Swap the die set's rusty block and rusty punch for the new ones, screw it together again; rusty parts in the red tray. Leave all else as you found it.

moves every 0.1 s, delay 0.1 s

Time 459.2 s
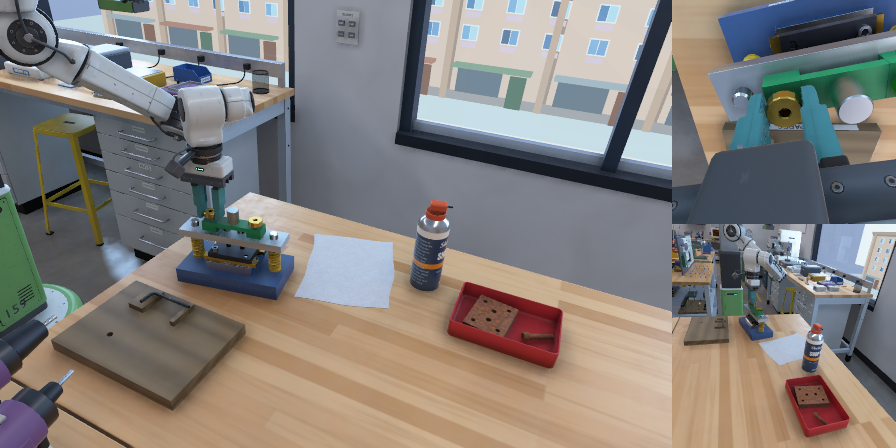C532 R438634469500600500598500479029e408606540

hold
R500500500500500500494
hold
hold
R500500499500524500500e515468517
R500500499500547500500e521452523
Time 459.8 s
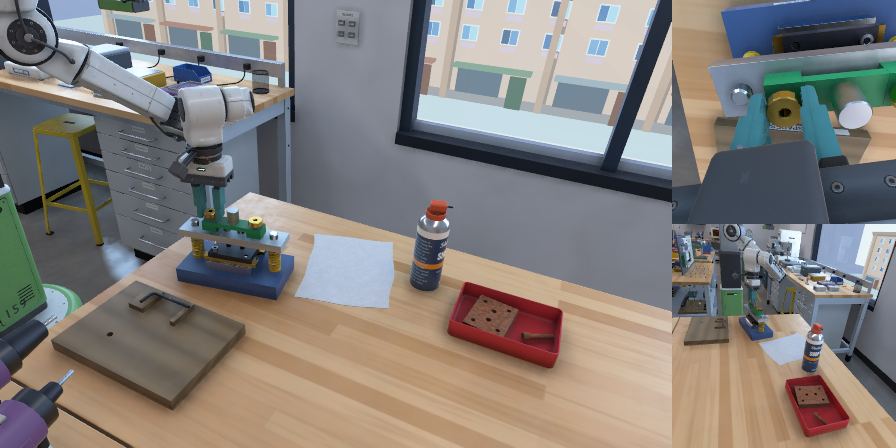C532 R438634469500600500598500481029e408606540

R500500500500559500500
R500500500500561500500e510473510
R500500500499561500500
R500500500499561500500
R500500500500561500500e507479506
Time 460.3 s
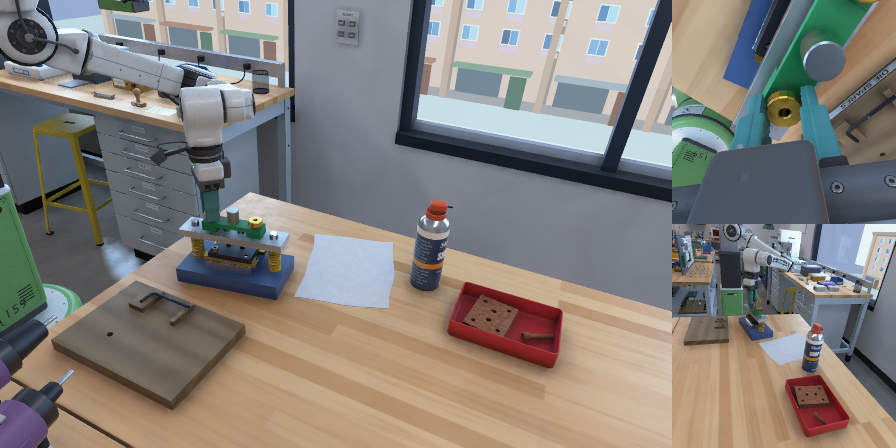C532 R438634469500600500532500405028e415588548

R500500500500561500500
R500500500499562500500e507478503
R500500500499562500500
R500500500499561500500
R500500499499561500500e505483501
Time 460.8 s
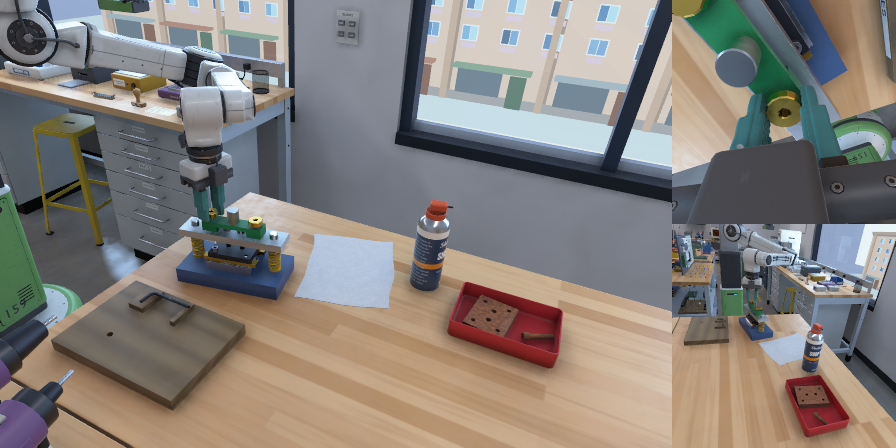C532 R438634469500600500429500429028e419577549

R500500499499560500500
R500500500499559500500e502491501
R500500500499560500500
R500500500499561500500
R500500500500561500500
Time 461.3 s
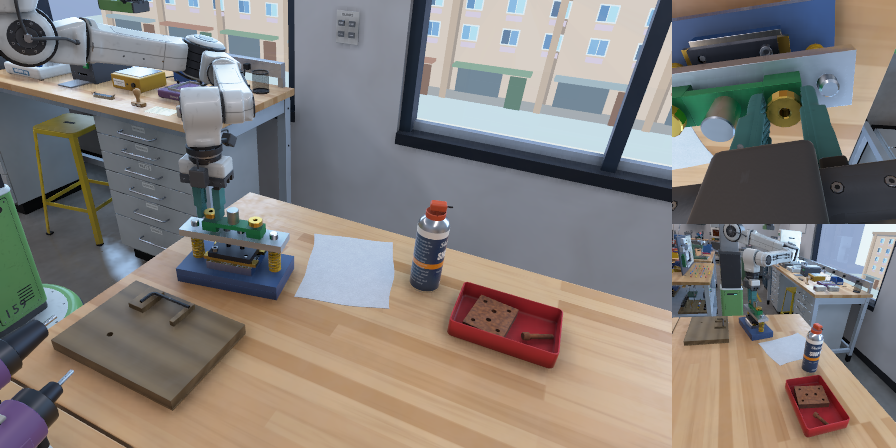C532 R438634469500600500404500529028e421571550

R500500500500561500500
R500500500499561500500e503486499
R500500500499561500500
R500500500500561500500
R500500500500560500500e499505501
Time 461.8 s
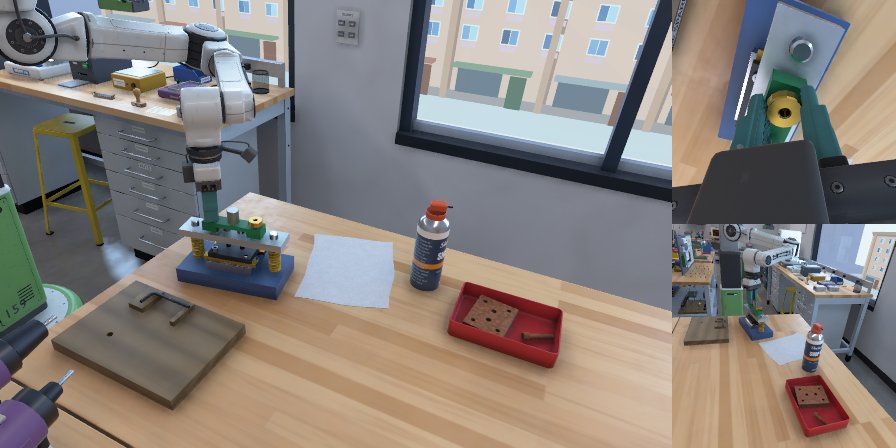C532 R438634469500600500482500598028e422564549

R500500500499559500500
R500500500499559500510
R500500500499544500507
R500500499500520500500
R500500500500505500500
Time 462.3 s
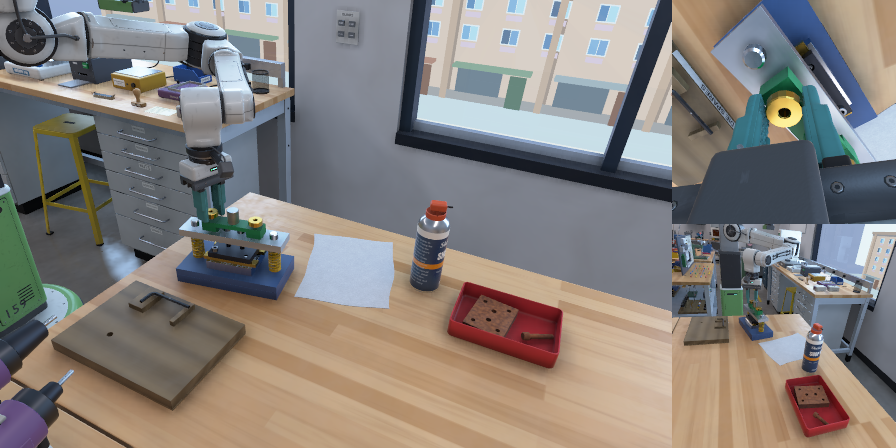C532 R438634469500600500567500574035e423563549

R500499500500500500500
R500499500500483500500
R499499500500461500500e498506501
R499500500500446500500
R500500500500442500500
